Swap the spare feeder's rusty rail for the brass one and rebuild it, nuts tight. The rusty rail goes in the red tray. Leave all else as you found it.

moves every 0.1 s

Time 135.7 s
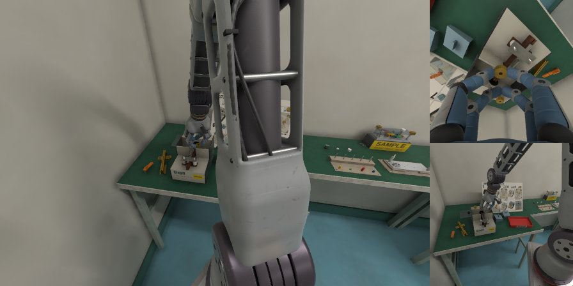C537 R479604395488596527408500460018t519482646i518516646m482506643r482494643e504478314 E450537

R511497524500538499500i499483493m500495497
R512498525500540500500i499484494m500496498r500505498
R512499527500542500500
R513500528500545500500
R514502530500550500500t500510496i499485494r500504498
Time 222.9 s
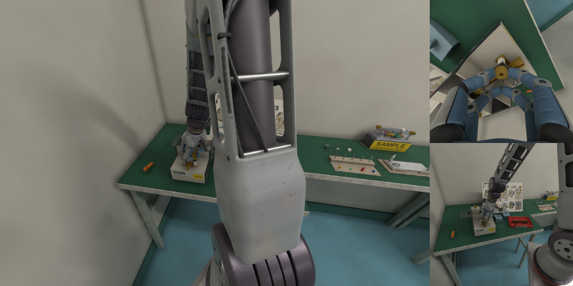C537 R474615385482596523421500438018t518484646i518518647m482507644r482493644e502479317 E450537

R502501502500529500500
R502501502500528500500
R502501501500527500500
R502501501500526500500
R503501501500526500500
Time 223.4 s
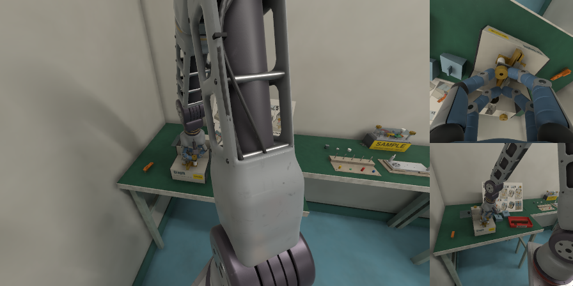C537 R475615386494596528402500481018t518483647i518518646m482507644r482493644e500479315 E450537

R503501501500529500500
R503501500501532500500
R504501500501534500500
R504501500500538500500
R504501499500546500500
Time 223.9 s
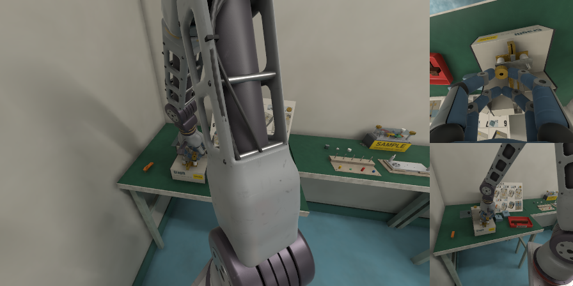C537 R478615386511596526408499540018t518483647i518518646m482507644r482493644e496480316 E450537

R505501498500553499500
R505501497500558499500
R504501496500559499500
R502501495500559500500t500509497i499487496m500498499r500502499
R501501495500559500500i499487496
